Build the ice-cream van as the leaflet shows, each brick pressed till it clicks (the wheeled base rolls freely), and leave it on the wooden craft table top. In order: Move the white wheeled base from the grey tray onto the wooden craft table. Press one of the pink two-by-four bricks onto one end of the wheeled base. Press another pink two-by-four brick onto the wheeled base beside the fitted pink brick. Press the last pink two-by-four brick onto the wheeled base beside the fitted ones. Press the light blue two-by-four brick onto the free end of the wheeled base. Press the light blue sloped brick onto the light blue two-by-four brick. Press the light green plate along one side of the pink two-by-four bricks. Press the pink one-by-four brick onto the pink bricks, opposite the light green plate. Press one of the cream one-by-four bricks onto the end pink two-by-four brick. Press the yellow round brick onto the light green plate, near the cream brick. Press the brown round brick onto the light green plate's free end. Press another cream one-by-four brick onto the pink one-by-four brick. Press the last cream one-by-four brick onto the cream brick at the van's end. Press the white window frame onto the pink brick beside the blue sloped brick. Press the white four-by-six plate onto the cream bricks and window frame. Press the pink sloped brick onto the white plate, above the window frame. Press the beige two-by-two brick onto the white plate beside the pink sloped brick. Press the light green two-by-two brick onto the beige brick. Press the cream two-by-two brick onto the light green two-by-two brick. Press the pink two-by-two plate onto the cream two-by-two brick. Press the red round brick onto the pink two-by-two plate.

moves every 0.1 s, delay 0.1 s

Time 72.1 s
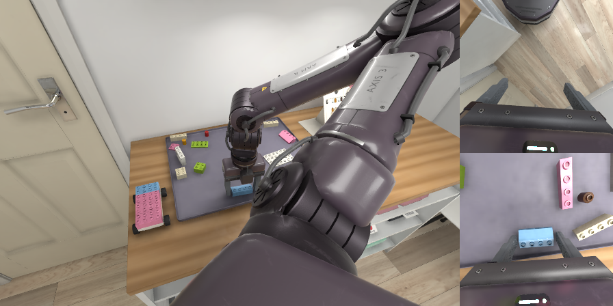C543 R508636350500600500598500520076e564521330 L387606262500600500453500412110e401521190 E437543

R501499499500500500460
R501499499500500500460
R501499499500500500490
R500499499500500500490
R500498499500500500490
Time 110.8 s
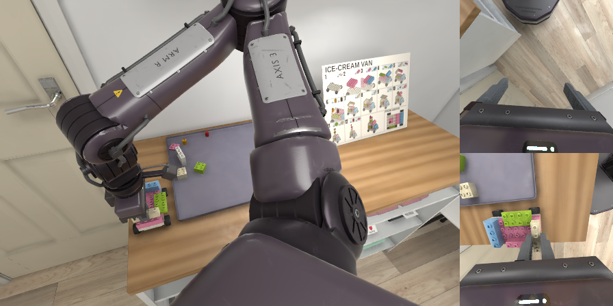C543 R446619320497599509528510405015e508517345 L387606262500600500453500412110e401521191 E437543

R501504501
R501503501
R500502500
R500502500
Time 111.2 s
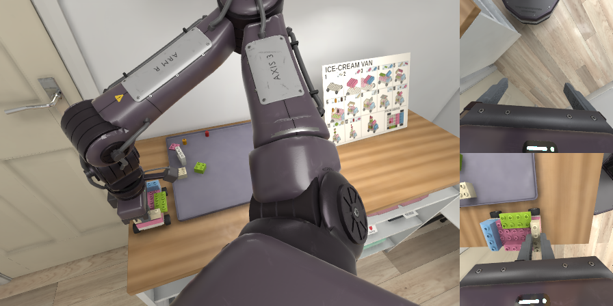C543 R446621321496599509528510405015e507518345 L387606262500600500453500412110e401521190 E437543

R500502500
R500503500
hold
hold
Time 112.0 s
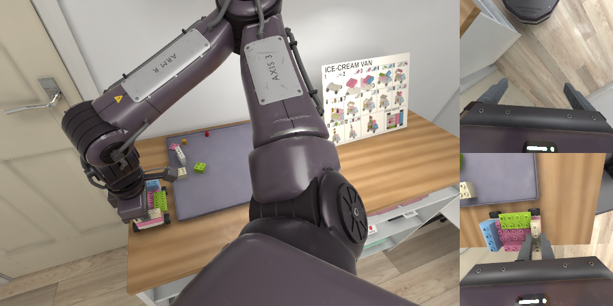C543 R446621322497599510528510405015e507518345 L387606262500600500453500412110e401521191 E437543

R501504498
R501506498e497506503
R501508498
R502509499
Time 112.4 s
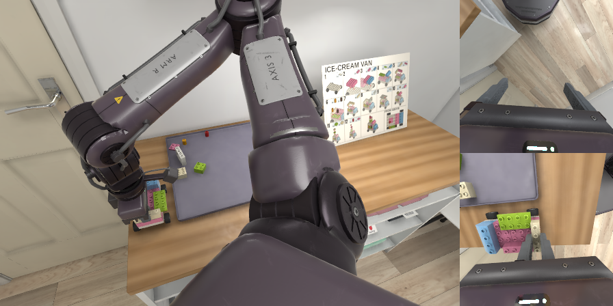C543 R446622321496599510528511405014e506519346 L387606262500600500453500412110e401521191 E437543

R502508499
R502507499
R501503499
R500500500
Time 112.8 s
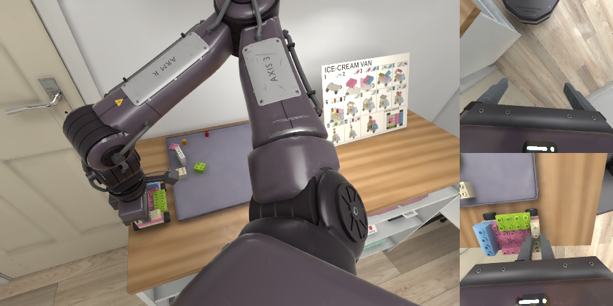C543 R446623321496599511528511405014e506519346 L387606262500600500453500412110e401521191 E437543

R500499500
hold
hold
hold
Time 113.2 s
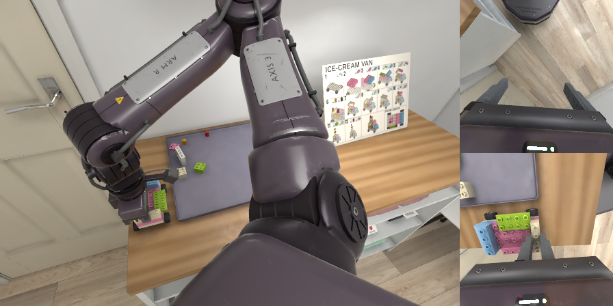C543 R446622321497600509528510405014e507519346 L387606262500600500453500412110e401521190 E437543

hold
hold
hold
hold
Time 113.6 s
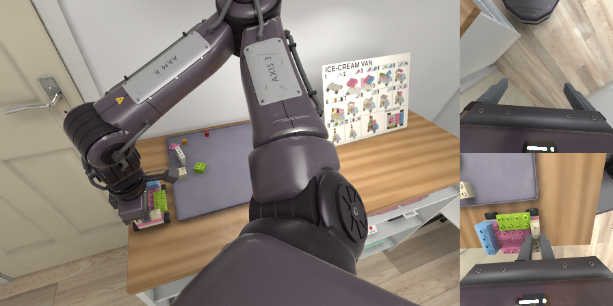C543 R446622321497600509528510405014e507519346 L387606262500600500453500412110e401521190 E437543

R501499499
R501498499
R500497499
R500496499
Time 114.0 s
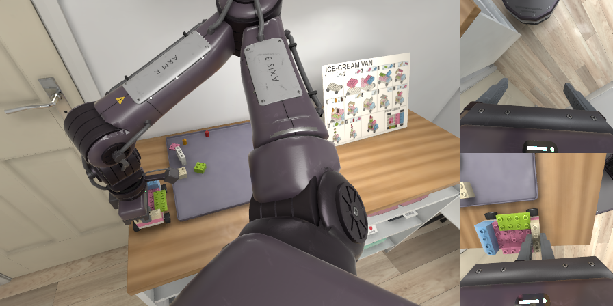C543 R446622321497600509528510405014e507519346 L387606262500600500453500412110e401521190 E437543

R501496499
R501496499
hold
R500497499
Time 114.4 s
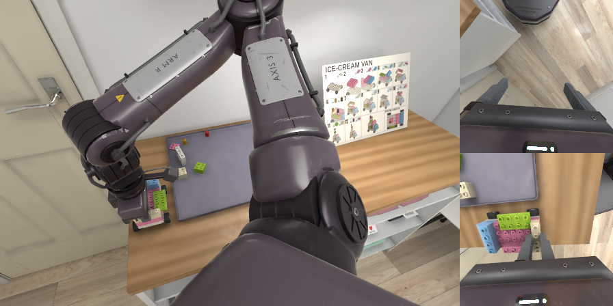C543 R446621321496600509528510405014e508519346 L387606262500600500453500412110e401521190 E437543

R500496499
R501495499
R501495499
R501495499
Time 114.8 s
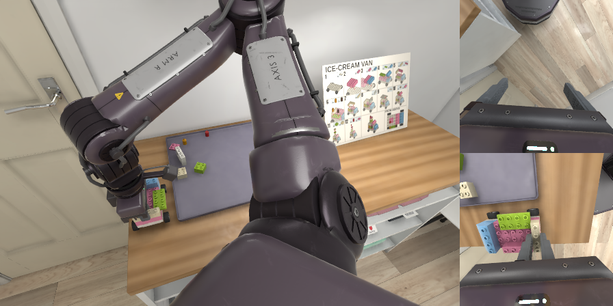C543 R446620321497600509528510405014e508518345 L387606262500600500453500412110e401521190 E437543

R501493499
R501492499
R500490499
R500489499
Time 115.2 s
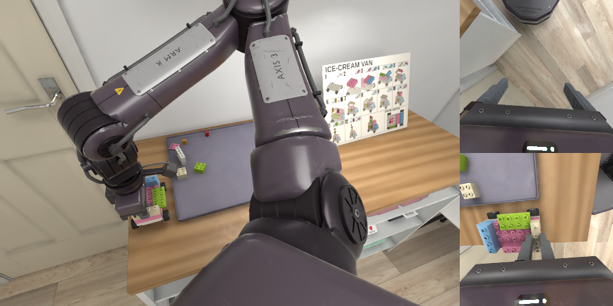C543 R446618321497600509528510405014e509517345 L387606262500600500453500412110e401521190 E437543

R500492499
hold
hold
R501499499
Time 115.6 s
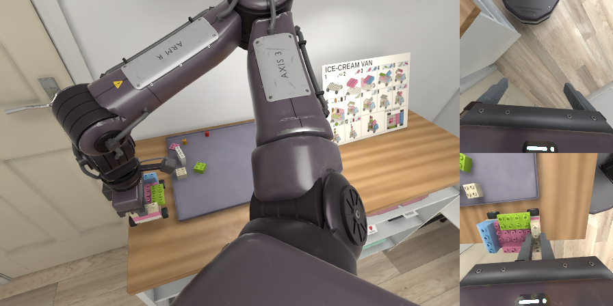C543 R446615321497600509528510405014e510516345 L387606262500600500453500412110e401521190 E437543

hold
R501501499499500500500
R501503500497500499500
R501504501496500499500
R501505500496500499500
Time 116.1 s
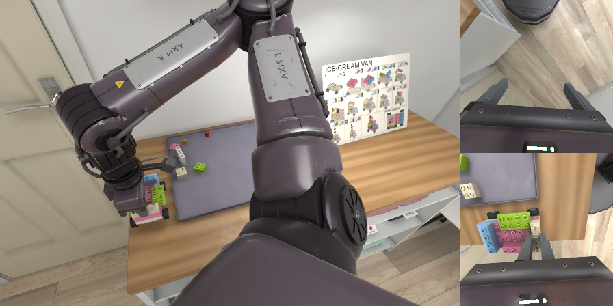C543 R446616322498600505528505404014e511518346 L387606262500600500453500412110e401521190 E437543

R502505499496500499500
R501504500497500499500
R500504500
R501503499
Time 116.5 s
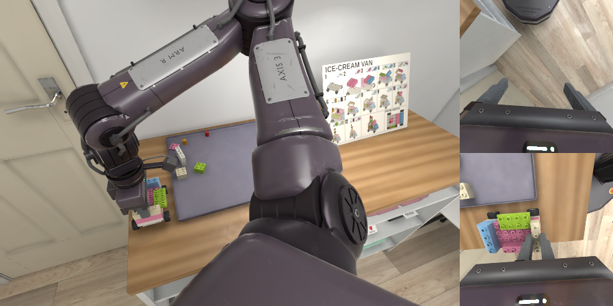C543 R446618322499600500528500404014e511519347 L387606262500600500453500412110e401521190 E437543

R501502499500500500500
R501502499
R500502499
R500502498
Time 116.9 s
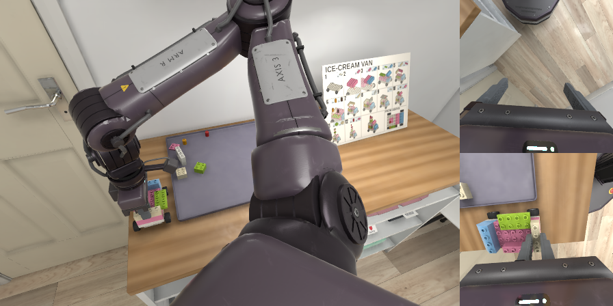C543 R446620322499600500529500404014e511520347 L387606262500600500453500412110e401521190 E437543

R501502498
R501501499
R500500499
R500500499
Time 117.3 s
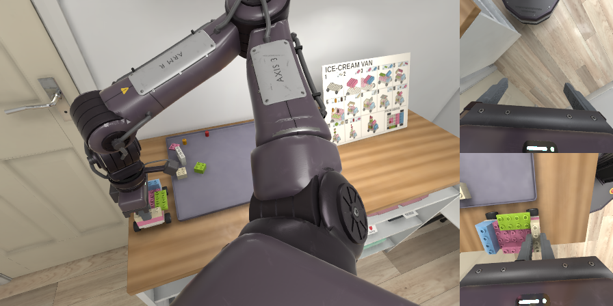C543 R446621322499600500528500404014e510520347 L387606262500600500453500412110e401521190 E437543

hold
hold
hold
R501500499
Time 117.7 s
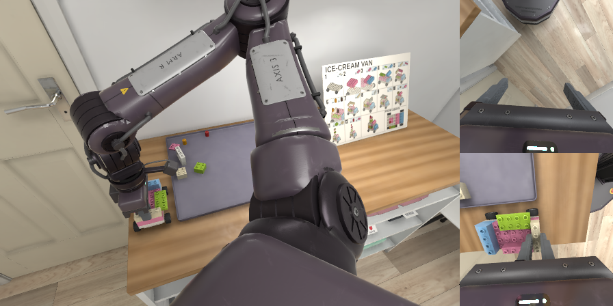C543 R446621322499600500528500404014e510521347 L387606262500600500453500412110e401521190 E437543

R501501499
R501503498
R501504498
R502505498
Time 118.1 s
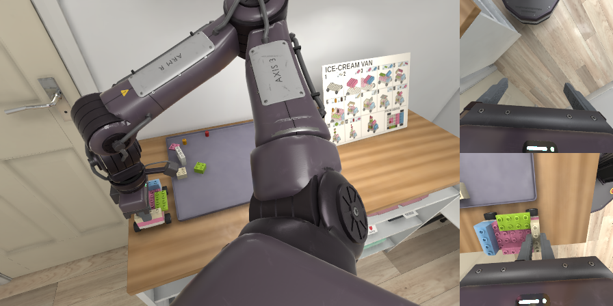C543 R446622322499600500528500404014e509521347 L387606262500600500453500412110e401521190 E437543

R502508499
hold
hold
R501504500
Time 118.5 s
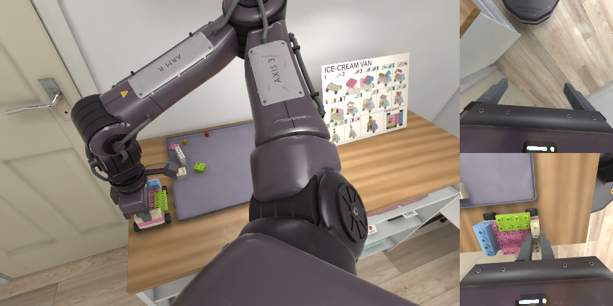C543 R446622322499600501529501404014e509521348 L387606262500600500453500412110e401521191 E437543

R501501500
R501500500
R501500499
hold
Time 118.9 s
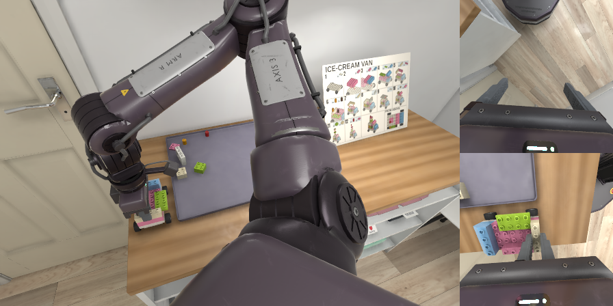C543 R446622322499600500529500404014e510521347 L387606262500600500453500412110e401521190 E437543

hold
hold
hold
R501500499500500500510
hold
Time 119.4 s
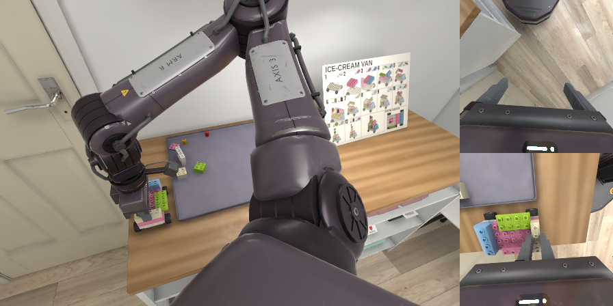C543 R446622322499600500529500404014e510521347 L387606262500600500453500412110e401521190 E437543

hold
hold
hold
hold
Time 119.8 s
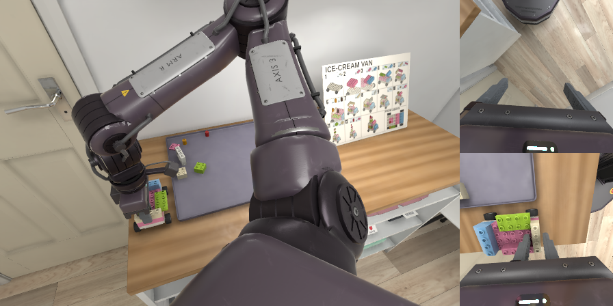C543 R447622322499600500529500404024e510521347 L387606262500600500453500412110e401521190 E437543

R500498499
R500490499
R501482502500500500504
R503480515
R504482530e516503503
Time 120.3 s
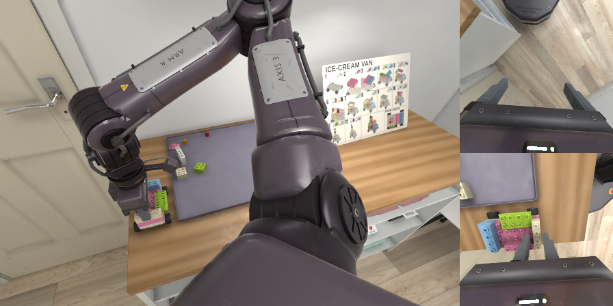C543 R447619322499600500529500404024e512519347 L387606262500600500453500412110e402521190 E437543

R505488541
R506495547
R506498549e508500500
R506499549e504496498
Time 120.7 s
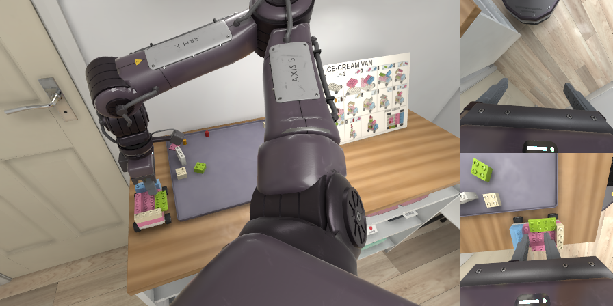C543 R449613339499600499529499404028e520521348 L387606262500600500453500412110e401521190 E437543

R505500549
R505501548
R506503548
R506504549
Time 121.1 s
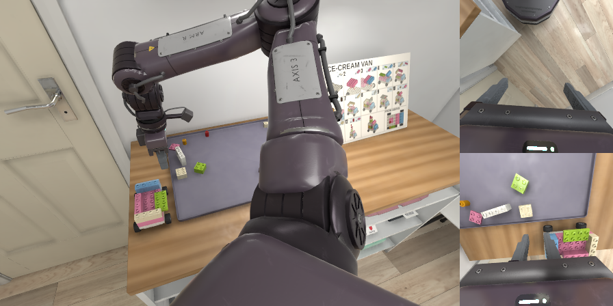C543 R451614362499600499529499404028e522521348 L387606262500600500453500412110e401521190 E437543

R506504549
R506505547
R506507547
R506510547
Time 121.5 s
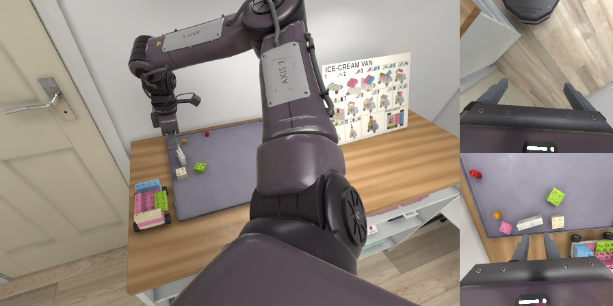C543 R454616384499600499529499404028e517523348 L387606262500600500453500412110e401521190 E437543

R505513543
R505515537
R503515526
R502513514501500500500
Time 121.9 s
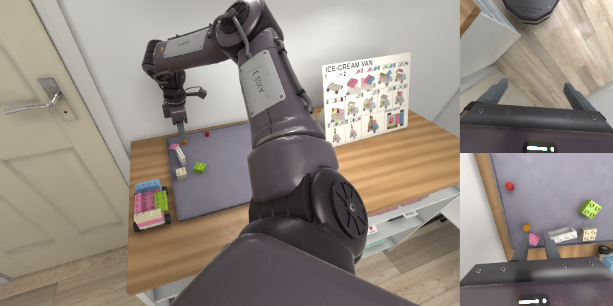C543 R456622403499600499529499404028e507528350 L387606262500600500453500412110e401521190 E437543

R501507504
hold
R501499498
hold
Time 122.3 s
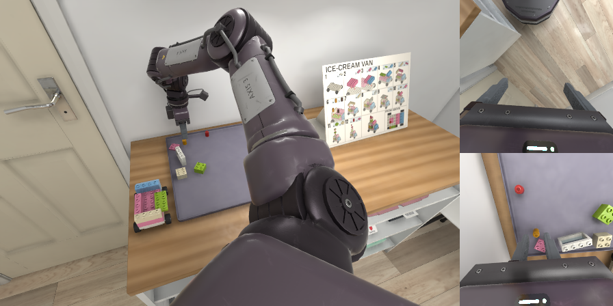C543 R457626408500600500529500404028e504531350 L387606262500600500453500412110e401521190 E437543

R501500499
R500503499
R500508499
R500514499
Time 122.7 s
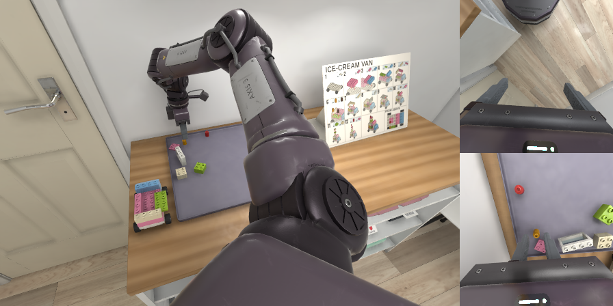C543 R457627408499600500529500404028e504532350 L387606262500600500453500412110e401521190 E437543

R501517499
R501513499
R501506499
R500502498
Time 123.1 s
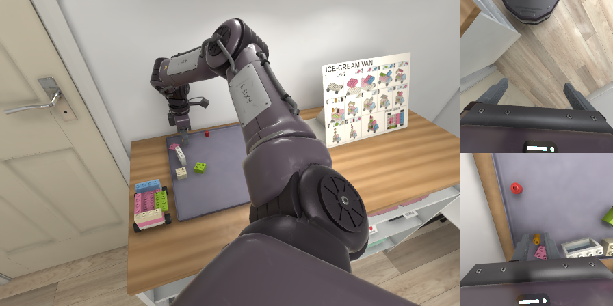C543 R457634408500600499529500404028e503535351 L387606262500600500453500412110e401521190 E437543

R501501498
hold
hold
R500498498500500500472
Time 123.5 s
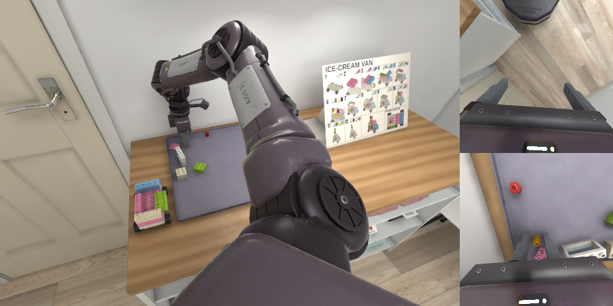C543 R457635408499600500529500404028e503536351 L387606262500600500453500412110e401521190 E437543

hold
hold
R501499499
hold
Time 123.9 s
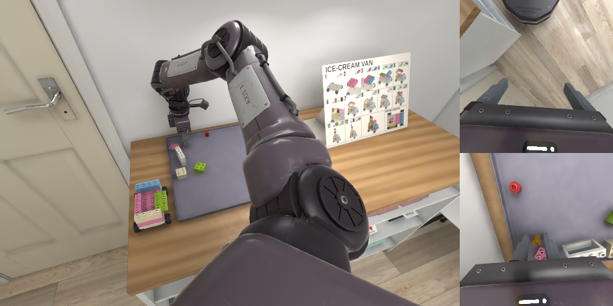C543 R456635408500600500529500404020e502536351 L387606262500600500453500412110e401521190 E437543

hold
R501497498
R501489498
R501479495
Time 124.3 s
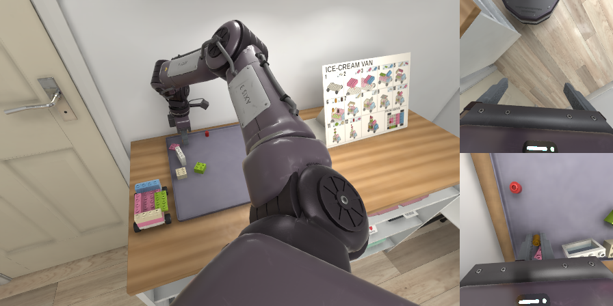C543 R457635408500600500529500404014e503536351 L387606262500600500453500412110e401521190 E437543

R501471483
R501468470
R501471458
R502477451
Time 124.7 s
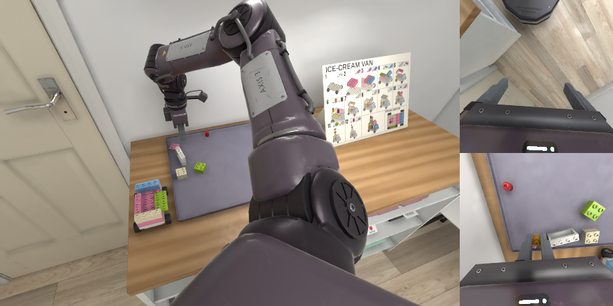C543 R456621396499600500529500404014e513526349 L387606262500600500453500412110e401521190 E437543

R502483449
R501487448
R501490447
R501492446
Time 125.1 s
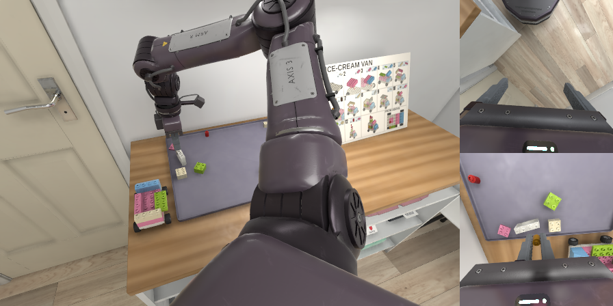C543 R456616377499600500529500404014e522523348 L387606262500600500453500412110e401521190 E437543

R501493445
R502495446e504493496
R502497446e499490495
R501499446e495492496
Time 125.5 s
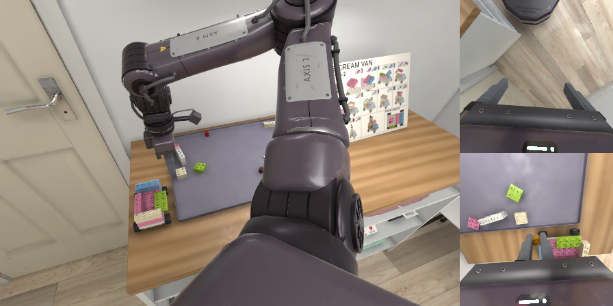C543 R456613353500600500529500404014e528521347 L387606262500600500453500412110e401521190 E437543

R501501449e492496498
R501503454
R501505466
R500506478
